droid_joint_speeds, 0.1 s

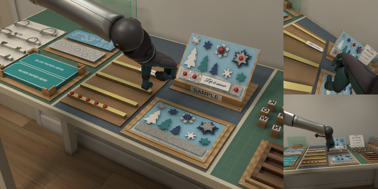R joints 15 91 -71 88 131 63 -86, 433 -463 58, 2 -1 -100, 83 -55 2, 18, tips 17 24 107, 17 70 108, 6 43 74, -10 40 66, -22 39 60. Torso joints 813. Base. Camera -425 -612 644, 80 18 -58, 21 -98 -2

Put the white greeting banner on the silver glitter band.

[-0.11, 0.02, 0.04, -0.43, -0.07, -0.19, 0.05, 0.81, 0.000, 0.000, 0.000, 0.000, 0.000, 0.000, 0.000, 0.000, 0.000, 0.000, 0.000, 0.000, 0.000, 0.000, 0.000, -0.005, 0.000, 0.000, 0.00]
